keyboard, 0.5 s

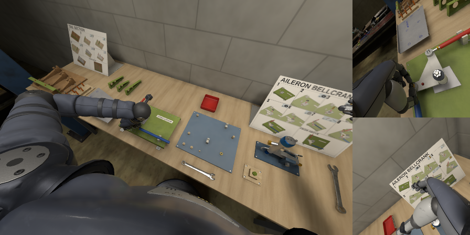R 486 254 212, -49 43 76, 87 29 40, 96, tips 15 -12 123, 21 106 124, 4 106 125, -13 107 122, -28 104 102. L -233 569 330, 0 100 0, 96 0 -28, 3, tips 17 -33 107, 18 -60 108, 6 -44 74, -10 -40 66, -22 -39 59. Base. Head 17 56. Camera 612, 0 83 56, 100 0 0

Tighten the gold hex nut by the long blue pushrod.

L> x3 thumb 1 -5 -4 index 2 9 -4 middle 0 0 -3 ring 0 0 -3 little 1 0 -3
